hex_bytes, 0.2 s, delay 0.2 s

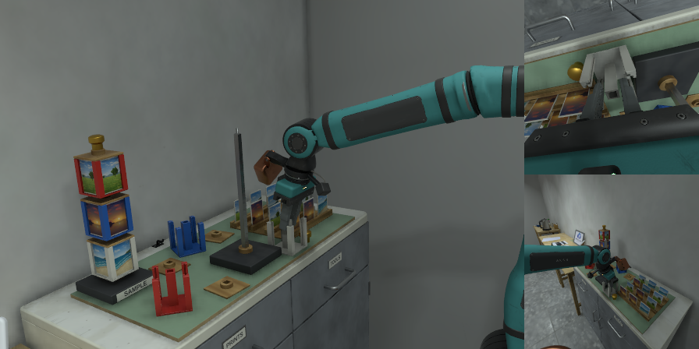R 40 440 1177, -21 97 16, -59 0 -81, 28. Camera 520, -1 26 97, 100 6 0

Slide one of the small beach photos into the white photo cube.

78680066F800800800C22
